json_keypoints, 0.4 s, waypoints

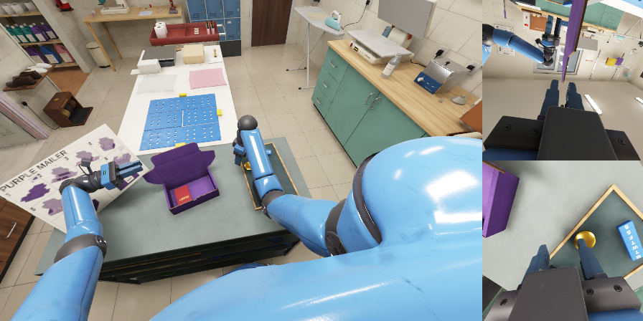R 577 -262 123, 7 12 -99, 63 -77 -5, 50. L 629 157 244, 3 -100 0, 100 3 0, 16. Base. Camera 87 -49 819, 55 -24 -80, -42 -91 -1
{"right": {"points": [568.7, -275.4, 241.8, 554.8, -234.5, 124.5, 599.2, -288.8, 121.3]}, "left": {"points": [626.0, 276.6, 244.7, 647.4, 157.1, 244.3, 611.2, 156.1, 244.4]}, "base": [0.0, 0.0, 0.000]}

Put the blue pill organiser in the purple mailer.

{"right": {"points": [620.6, -422.9, 231.3, 603.0, -383.7, 113.9, 662.3, -421.3, 113.4]}, "left": {"points": [626.1, 276.7, 244.6, 647.4, 157.2, 244.2, 611.3, 156.2, 244.3]}, "base": [-0.2, 0.0, 0.000]}
